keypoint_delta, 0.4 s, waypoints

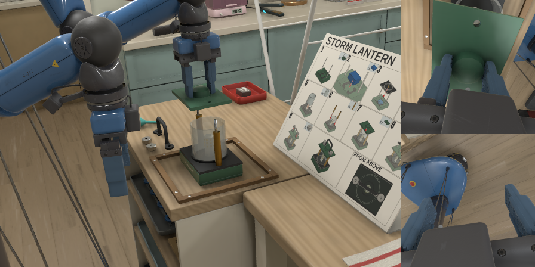R -165 379 720, 1 100 0, 10 -1 -99, 94. L -29 356 1062, 0 100 1, -94 0 -35, 42. Base. Camera 539, -3 40 92, 100 8 0

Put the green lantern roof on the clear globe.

R500500500 L511507456511500503488500495 B500500500
